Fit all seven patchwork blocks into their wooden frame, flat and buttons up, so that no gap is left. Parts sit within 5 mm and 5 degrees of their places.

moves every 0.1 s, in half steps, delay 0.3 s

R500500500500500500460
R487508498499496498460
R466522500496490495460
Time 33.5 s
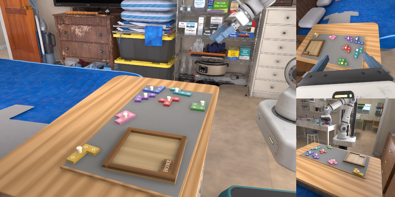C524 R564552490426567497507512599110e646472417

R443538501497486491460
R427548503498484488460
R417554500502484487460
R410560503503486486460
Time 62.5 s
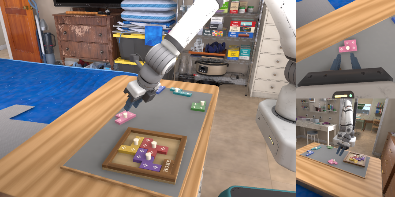C524 R483602441460584538571501571030e574488430

hold
R500498500500500500500
hold
hold
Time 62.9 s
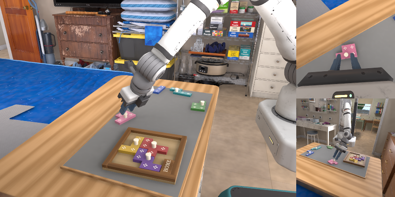C524 R480608446463583541574500567030e568493431

R498512505
R493524511
R490528514
R491522512500500500470
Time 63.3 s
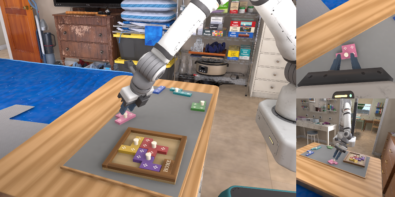C524 R480608446463583541574500567030e568493431

R496512506
R496504501
hold
R500500500
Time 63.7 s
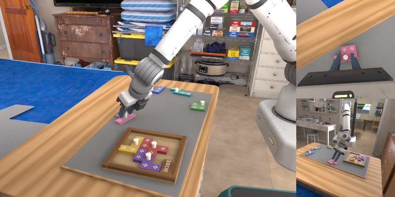C524 R478613449463583541574500567028e565496432

hold
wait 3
R502480499
R502458499500498500500
R501446497501488502500
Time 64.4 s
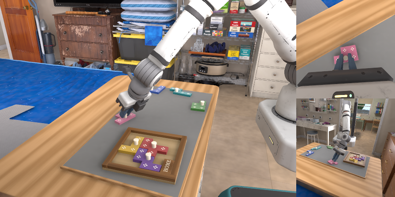C524 R478613449463583541574500567014e564496432

R501448496502478506500
R503456490504470505500
R510464486504464505500
R514474480503462503500
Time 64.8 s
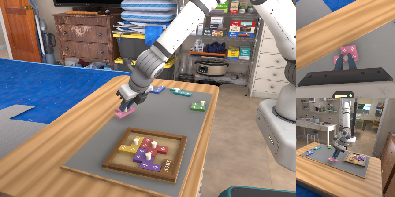C524 R478604448458583538568501573014e570491433

R519480476503462501500
R520484474504464501500
R522488473504464501500
R524492472504462499500
